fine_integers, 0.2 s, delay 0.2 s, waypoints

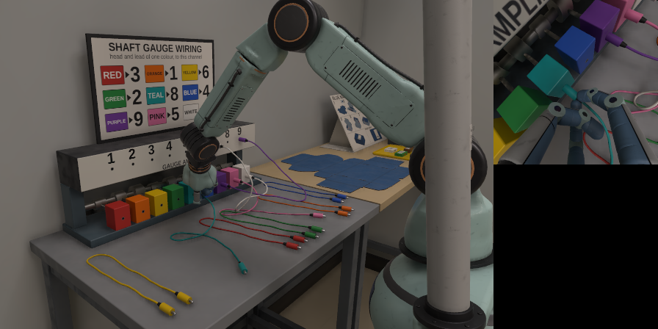R 604 18 907, 48 -42 -77, -88 -21 -43, 16, tips 0 27 100, 8 6 144, -8 6 143. Base. Camera -174 737 1295, 62 -74 -27, -77 -64 1
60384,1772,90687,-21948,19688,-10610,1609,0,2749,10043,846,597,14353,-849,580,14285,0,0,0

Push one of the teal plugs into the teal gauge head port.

60044,1606,90534,-21858,19464,-10754,97,0,2757,10033,-471,-132,13506,514,-161,13432,-56,16,-1
